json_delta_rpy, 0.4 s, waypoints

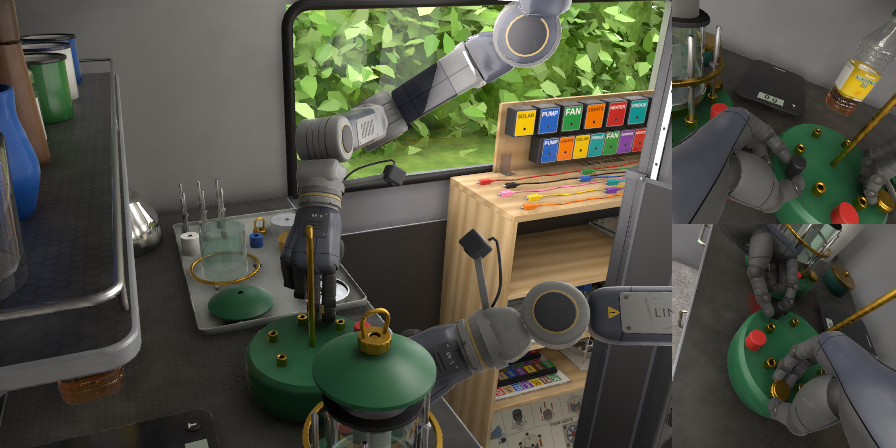R 522 -100 69, 0 -1 -100, 60 80 -1, 17, tips 15 32 124, 24 64 125, 6 64 125, -10 41 60, -21 40 54. L 550 26 64, 22 -81 -55, -97 -26 -1, 9, tips 19 -29 124, 17 -61 124, 6 -44 73, -10 -40 64, -21 -39 58. Base. Camera 858 524 503, -45 -80 -40, -87 50 0

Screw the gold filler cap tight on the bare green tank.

{"right": {"position": {"x": 1.0, "y": 1.8, "z": -1.5}, "rotation": {"roll": 0.1, "pitch": 0.0, "yaw": -44.1}, "grip": 0.02, "thumb": {"thumb_x": 1.7, "thumb_y": 14.0, "thumb_z": -4.1}, "index": {"index_x": -1.2, "index_y": -6.8, "index_z": -1.8}, "middle": {"middle_x": -0.6, "middle_y": -7.4, "middle_z": -2.5}, "ring": {"ring_x": 0.0, "ring_y": 0.9, "ring_z": -3.5}, "little": {"little_x": -0.3, "little_y": 0.9, "little_z": -2.2}}, "left": {"position": {"x": 0.0, "y": -0.4, "z": -12.9}, "rotation": {"roll": 1.2, "pitch": 1.1, "yaw": 0.1}, "grip": 0.10, "thumb": {"thumb_x": -4.1, "thumb_y": -0.7, "thumb_z": -0.1}, "index": {"index_x": -2.1, "index_y": -3.8, "index_z": 1.1}, "middle": {"middle_x": 0.0, "middle_y": 0.0, "middle_z": 0.1}, "ring": {"ring_x": -0.1, "ring_y": -0.1, "ring_z": -0.5}, "little": {"little_x": 0.9, "little_y": 0.1, "little_z": -0.7}}}
